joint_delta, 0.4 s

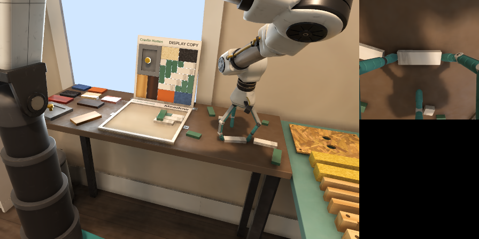R joints 49 78 -82 107 68 -53 -45, 465 -476 16, 15 5 -99, 18 98 8, 95, tips 0 -54 199, 47 28 199, -46 26 200. Torso joints 460. Base. Camera -345 -524 477, 84 28 -47, 34 -94 5

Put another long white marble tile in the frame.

R508512509523504482509479t500506500i493496500m506497500
